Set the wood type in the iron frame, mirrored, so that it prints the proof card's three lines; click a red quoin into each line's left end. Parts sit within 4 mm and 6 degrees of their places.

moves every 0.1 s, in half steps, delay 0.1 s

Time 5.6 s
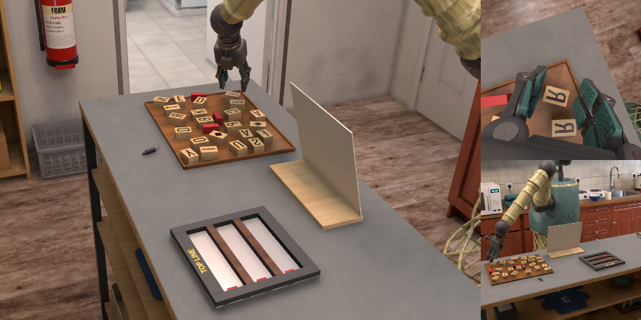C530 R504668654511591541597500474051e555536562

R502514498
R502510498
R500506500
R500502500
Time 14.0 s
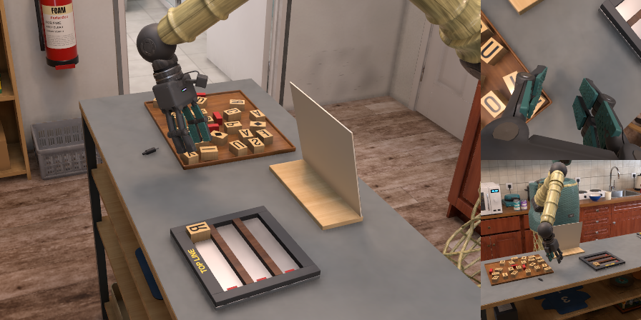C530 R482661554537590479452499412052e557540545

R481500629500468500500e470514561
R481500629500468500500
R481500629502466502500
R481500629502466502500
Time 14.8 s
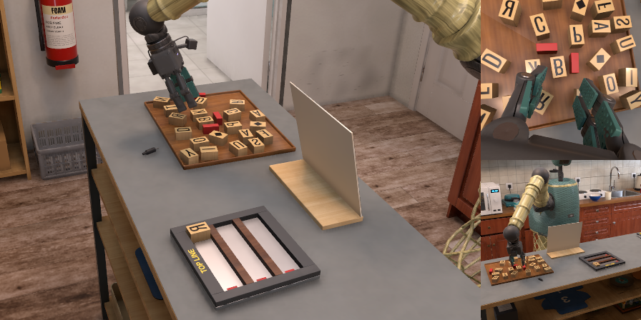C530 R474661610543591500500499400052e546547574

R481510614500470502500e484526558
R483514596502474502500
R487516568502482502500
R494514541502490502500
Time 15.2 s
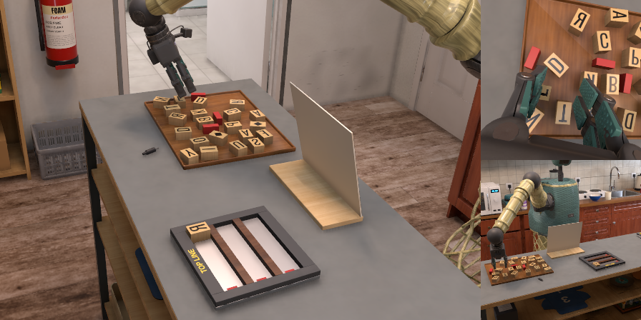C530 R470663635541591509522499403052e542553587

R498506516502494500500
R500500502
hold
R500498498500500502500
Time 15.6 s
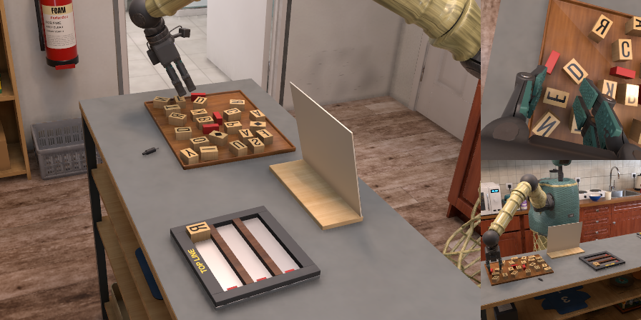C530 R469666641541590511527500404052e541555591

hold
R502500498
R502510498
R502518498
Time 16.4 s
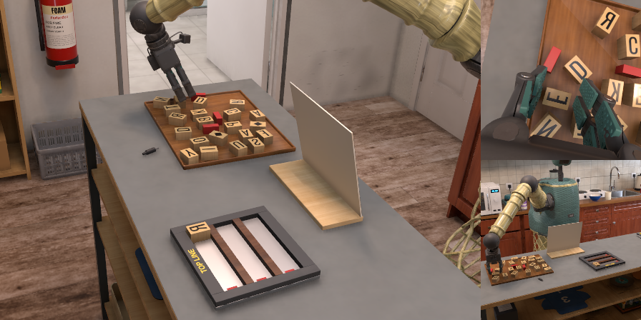C530 R469670641541591511527500404052e540557591

hold
hold
R500498500500500500479
hold
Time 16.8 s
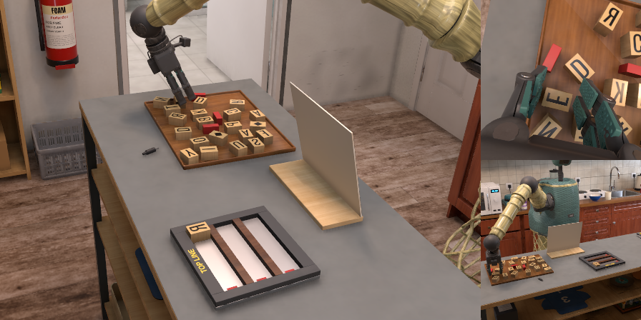C530 R469672641541591511527500404052e539558591

R502498498
R502498498
hold
hold
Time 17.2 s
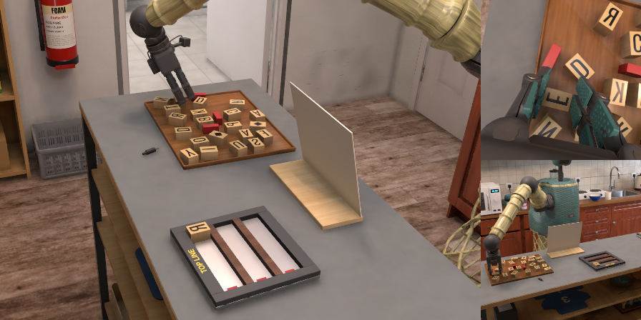C530 R469672641541591511527500404041e539558591

R502480500
R502460496
R504446481500504502500
R509448465502510500500
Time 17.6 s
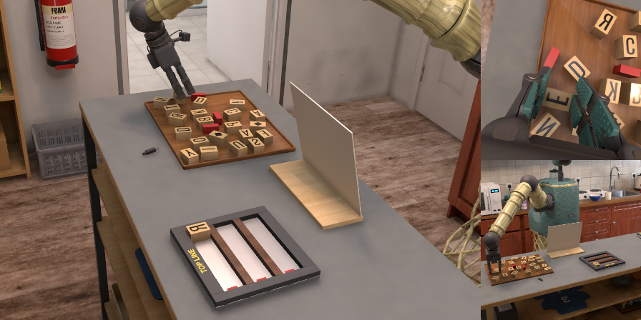C530 R469667641540591511527500404041e540556591

R514458434502516500500
R517472408502522500500e516472440
R521484389502526500500e517476428
R524494379502528500500
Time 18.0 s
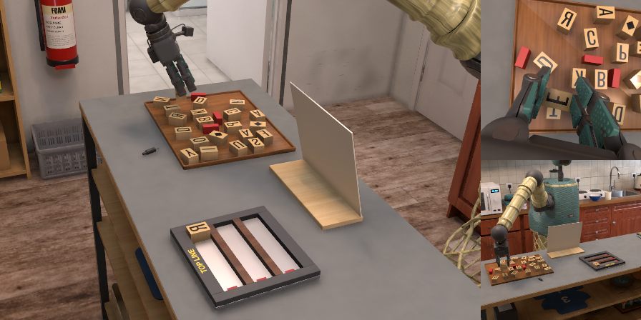C530 R471659625541591507514501401041e544549582

R524498375502530500500
R522498375502532498500
R522498373502530498500
R522500373502530500500e523488427
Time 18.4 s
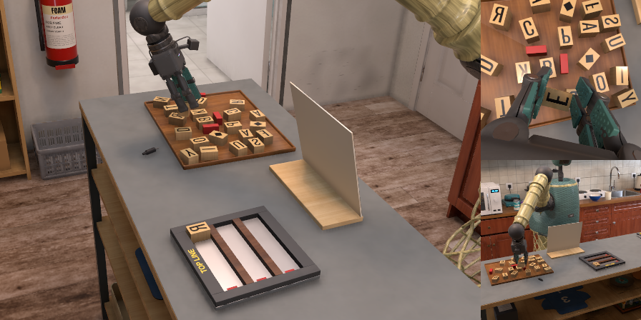C530 R476659598542591500491504400041e548544567

R522498373502532500500e525490427
R522500373502532500500e526492433
R522500375500530500500e528492435
R520500375500530500500
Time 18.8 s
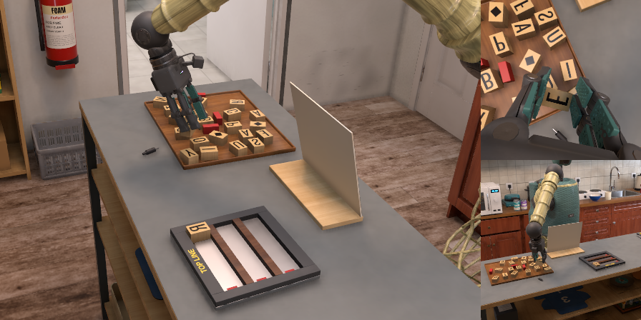C530 R481659571541591492469506405041e554542551

R520498373502530498500
R520498373502530498500
R520498373500532498500e532500439
R520498375500532500500
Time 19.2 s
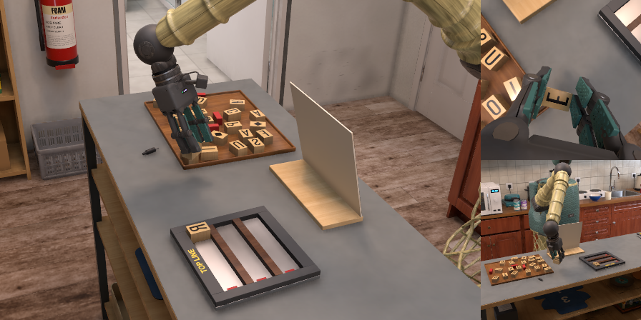C530 R485659543540591484449508415041e560541537

R520500375502530500500
R518498376502530498500
R518498376500530498500e535508442
R518500378500530498500e536508442
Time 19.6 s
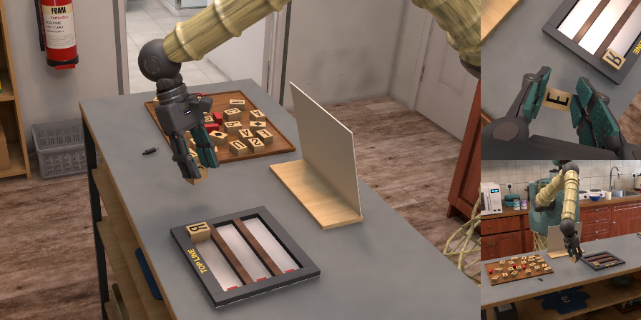C530 R489659516536590477430510429041e567541523

R518502378500530498500e537510446
R518504380500530498500e535512448
R515510390500528498500e528512459
R513514406500524500500e513500487
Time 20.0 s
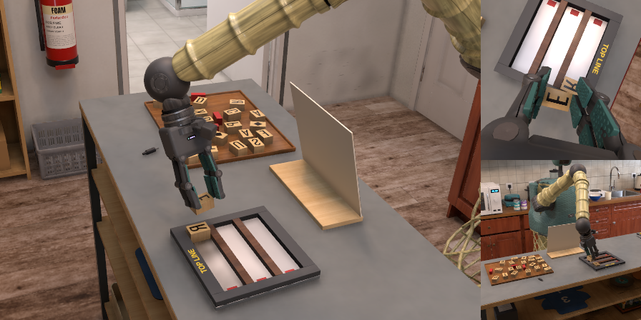C530 R493660490532590470417512446041e575544511

R508516435500516500500e502498500
R504512463498510500500
R502508484
R501504494500502500500
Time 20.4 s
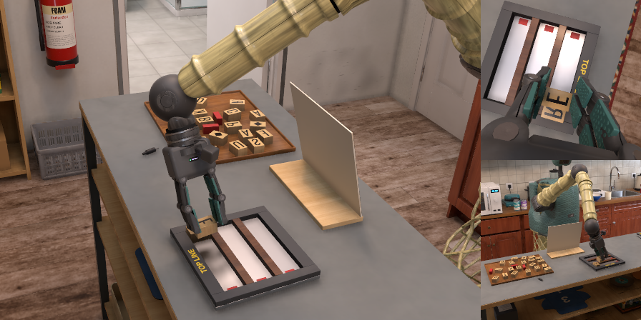C530 R494663477529590467411512455041e577545508

hold
hold
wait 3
R500500502
hold
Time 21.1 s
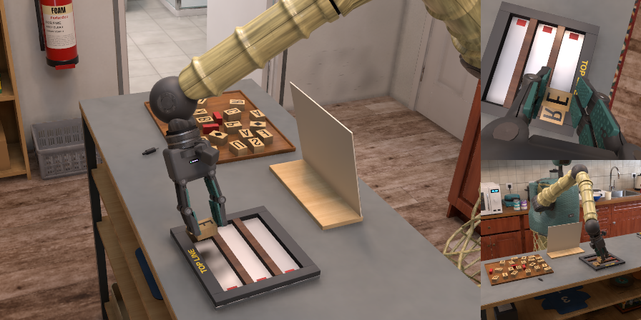C530 R494663477529590467411512456041e577545508

hold
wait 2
R500504500
R500508500
R500512500
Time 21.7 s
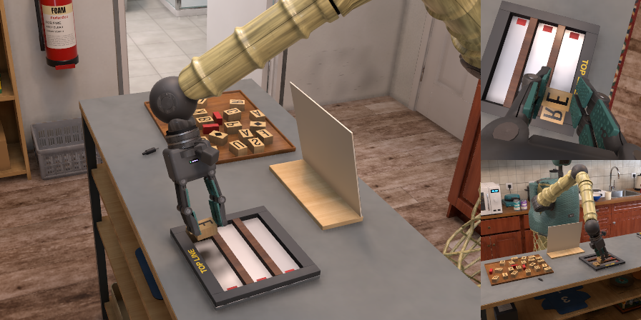C530 R494664477529590467411512456041e577545508

R500510500
R500510502
R500510500
R500510500
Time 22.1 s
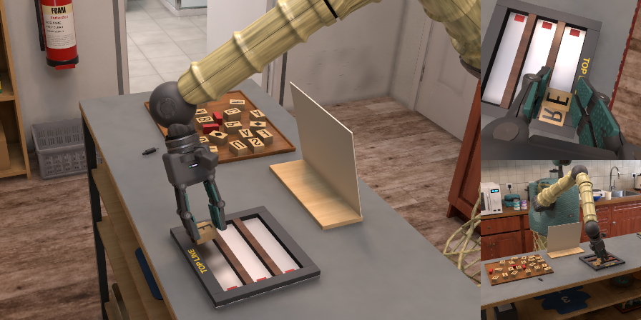C530 R494666477529590467411512456041e576546508

R498508498
R496504498
R498502498498500504500
R502504500495500511500
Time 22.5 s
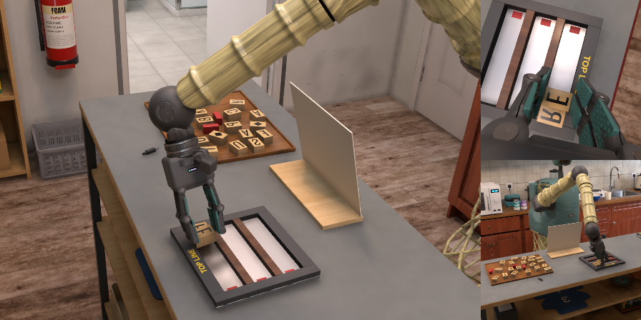C530 R493668477529590467411512456041e575548508

R504506502493500515500
R502508504493500513500
R502508504495500511500
R501510506
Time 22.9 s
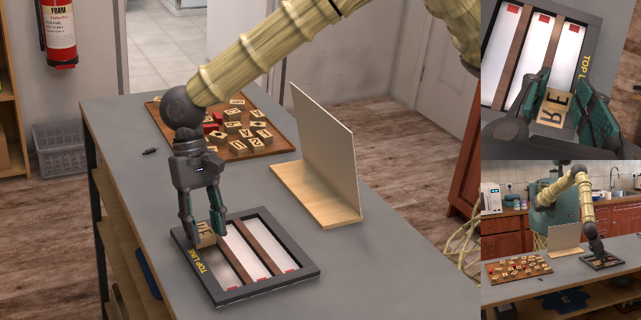C530 R494669477521591463410502456041e577544509

R500506504500500502510
R500504504500500500504
hold
hold
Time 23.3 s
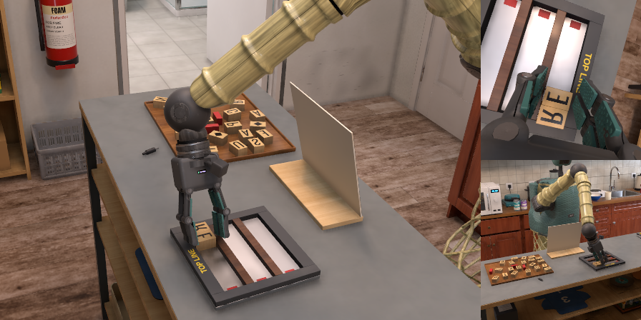C530 R494671478518591462410499456050e577543510

R502498498
hold
hold
hold
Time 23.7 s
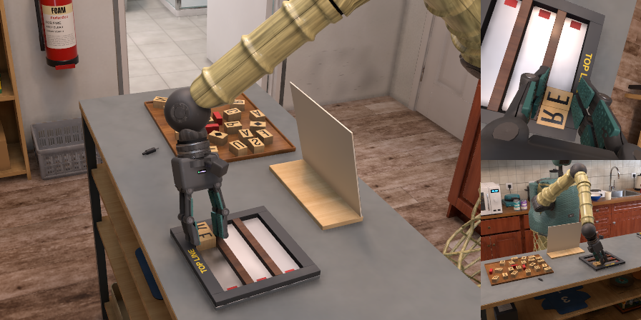C530 R494671478518591462410499456045e577543510

R500500500
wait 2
R500484500e510496495
R500470502
R504462516
R506464536500498500504
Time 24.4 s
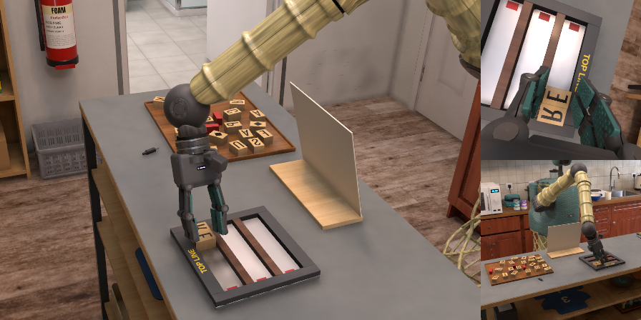C530 R494668478518591462410500456045e578542509

R504472566
R507480592500498500500
R509490614e490470545
R510496624500496500500e485474550
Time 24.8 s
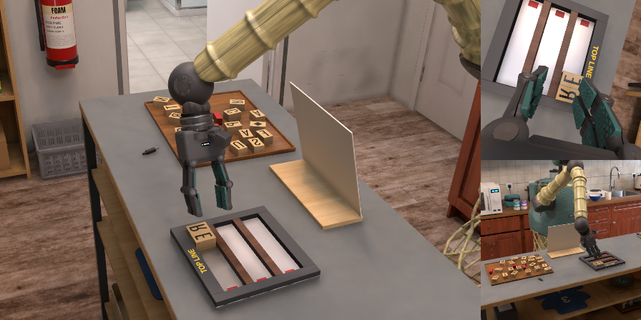C530 R495662492518591462411499455049e579535516

R511500628502496498500e479476556
R511500628502496498500e480476560
R513500629502496500500e480480560
R513500629e480482562
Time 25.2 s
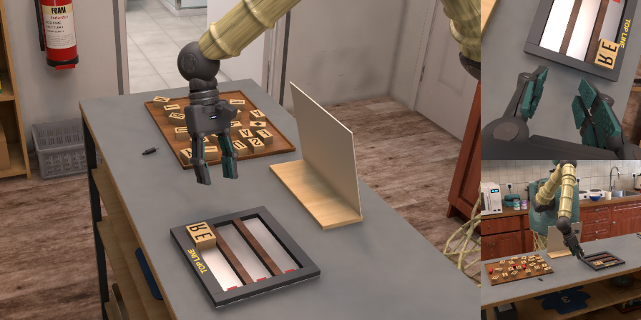C530 R498661519520591462412499453049e575529529

R511498630500496500500e478484564
R509500628
R511500628502496498500
R511500630
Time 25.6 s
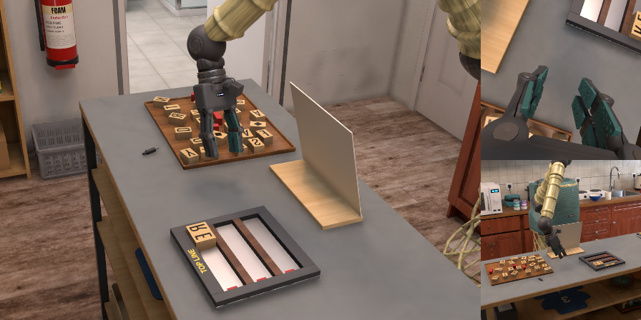C530 R500661547520590462413499451049e571525543

R511500630502496500500e478496564
R511500628e480500562
R509500628502496500500e480500566
R509500630e479504570
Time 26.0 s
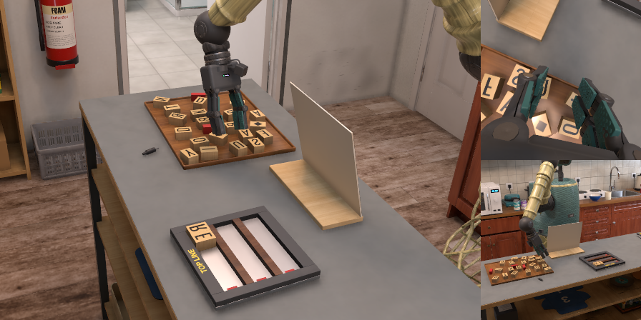C530 R503661575521590463414499449049e566524559

R511502630502496500500e479506572
R510506626e481510572
R509510614502498500500e480514566
R508514598502498500500e479518556
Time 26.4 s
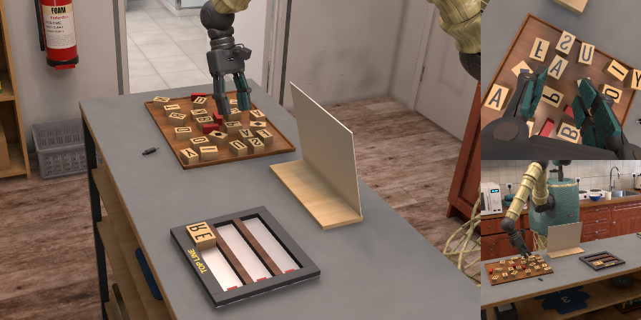C530 R505662603522590464415499447049e562525576

R507516568e484516542
R504516540500498500500e488514525
R502508518
hold
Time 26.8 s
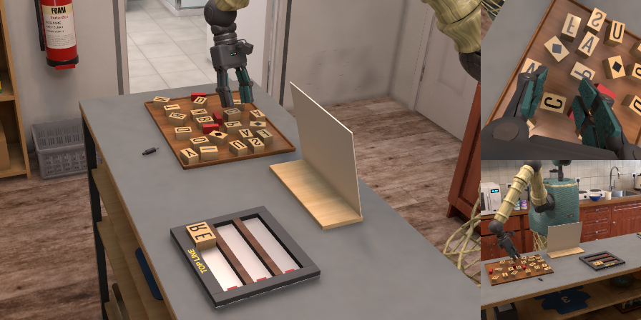C530 R507665619523590464416499445049e559528586

hold
hold
hold
hold
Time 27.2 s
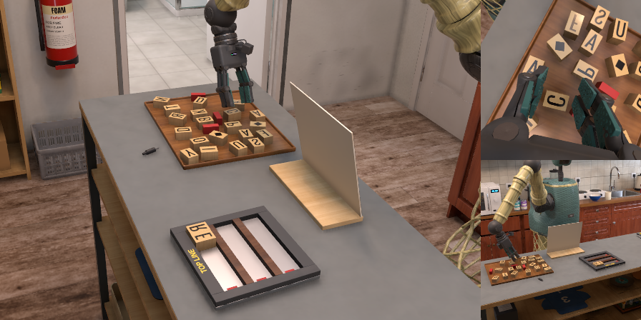C530 R507666620523590464416500445049e559528586

R500498498
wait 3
R502510498
R502522498502498500500
R500524500
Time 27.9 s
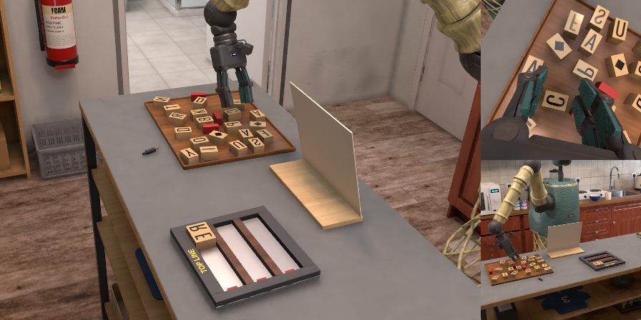C530 R507666619523590464416500445049e558529586

R500520500
R502516500
R502512498500500500482
R500506498
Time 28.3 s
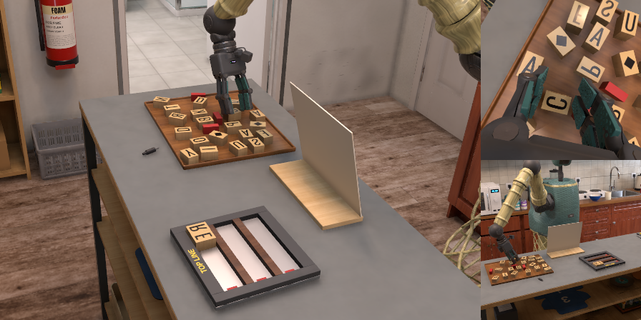C530 R507671620524591465417500445049e556531587

R498502498
hold
hold
hold
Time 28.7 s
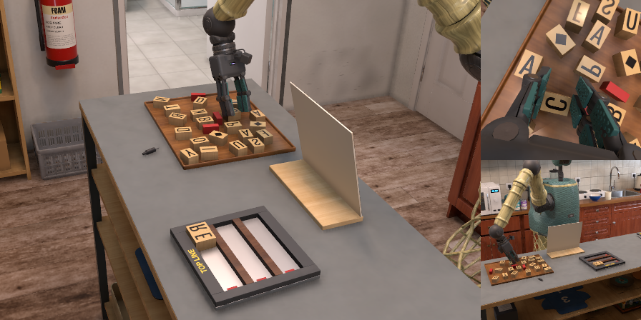C530 R506672619524591465417500445041e556532587

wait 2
R502482500
R502462496
R500448482
R500446464
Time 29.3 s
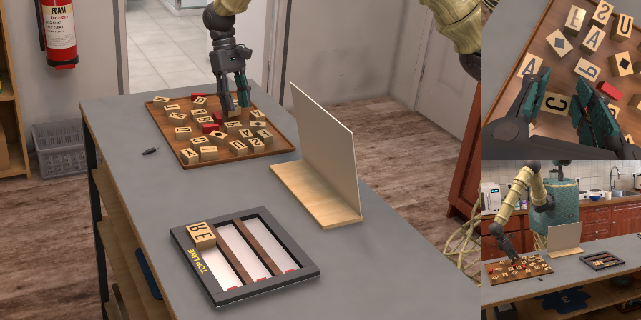C530 R506667619523591465417500445041e557530586

R498458436500502500500e523476447
R495474410500502498500
R495488390502502496500
R496496380502504498500
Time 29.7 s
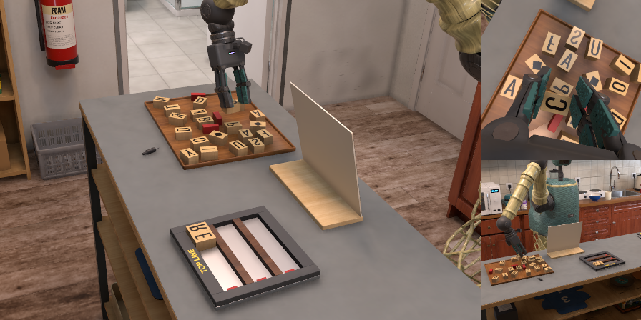C530 R505660603524591465416501445041e562524575

R496498376502504498500
R496498376e518502422
R494500376500502498500e518504422
R494498376500504498500e519506428
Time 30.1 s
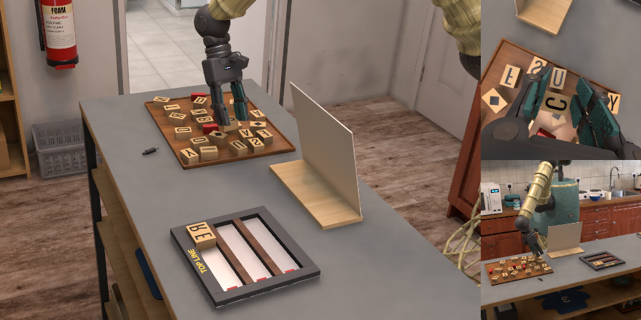C530 R504660576525591466415504447041e566524558

R494498376500504498500e521506430
R496498376500504498500e521510432
R494498376500504498500
R494498376502504498500
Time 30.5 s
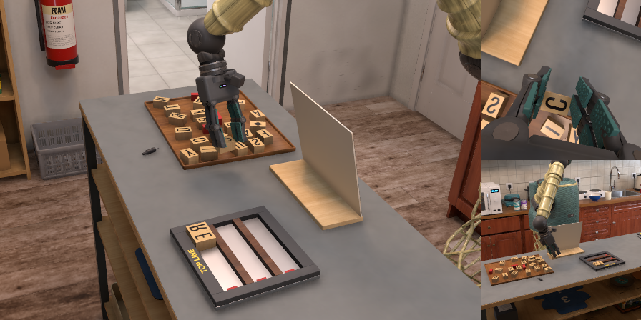C530 R503659549526591466414506450041e571526542

R494500376
R494500376500502498500e520522438
R494498378500504498500e520524438
R492498376500504498500e520524442
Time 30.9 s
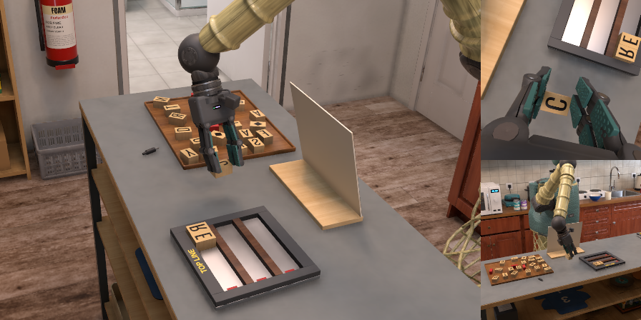C530 R501660522527591467413508451041e576529527

R494498376500504498500e517526446
R494500378500504498500e515528448
R492502376500504498500e513532450
R494506378500502498500e501528470
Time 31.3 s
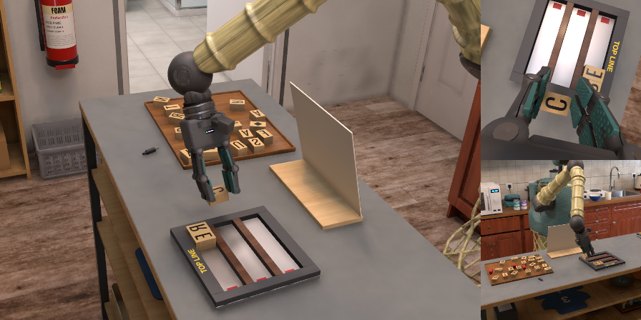C530 R499660495528590468412511454041e580535514

R495508390500502498500e491520489
R493512408
R494512434498504500500
R498514460
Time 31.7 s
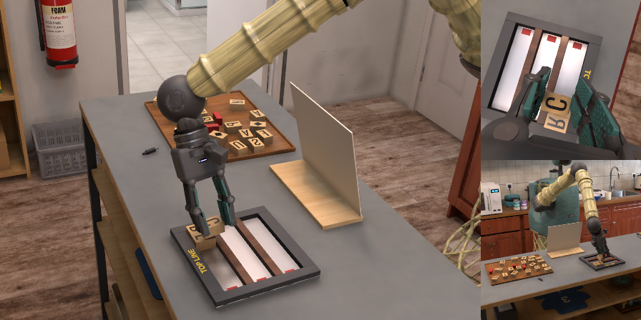C530 R498662473529590468412513455041e579541509

R498508484
R498500498500500500500
hold
R500500500
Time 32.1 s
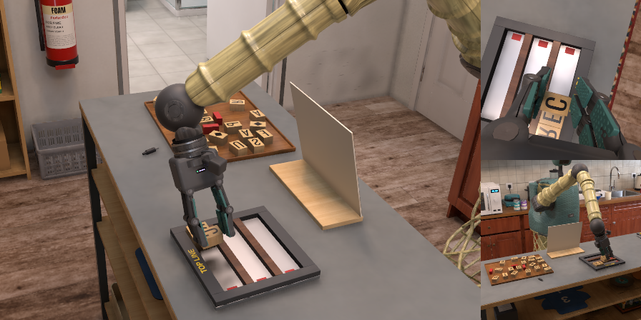C530 R498663469529590467411512456041e579544507

hold
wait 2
R500498502
hold
hold
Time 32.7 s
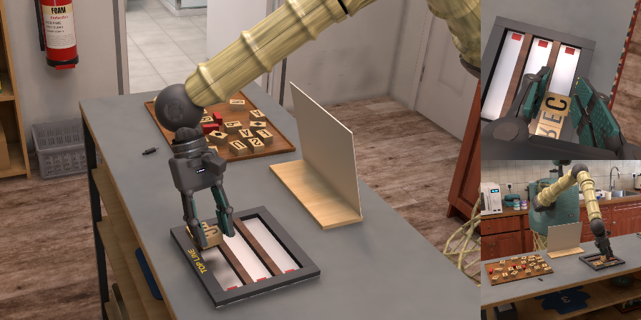C530 R498664469529590467411512456041e579544507

hold
R502502500
R502508500
R500510500
R500512500
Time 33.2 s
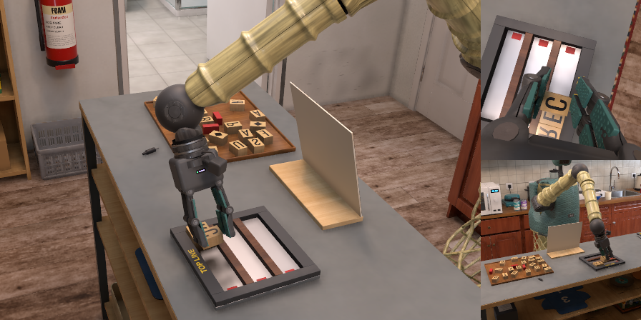C530 R498664469529590467411512456041e578544507

R502512500
R502510498
R500510498
R498510500
